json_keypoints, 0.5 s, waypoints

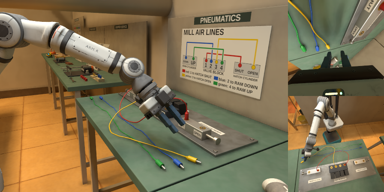R 592 -535 92, 30 -63 -72, 93 4 36, 29. Camera 101 -917 362, 65 71 -27, 74 -67 1
{"arm": {"points": [555.2, -460.0, 178.0, 569.0, -536.3, 83.2, 614.2, -534.5, 100.8]}}

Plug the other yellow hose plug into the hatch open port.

{"arm": {"points": [560.0, -468.2, 138.9, 550.8, -554.3, 52.3, 598.7, -546.3, 53.0]}}
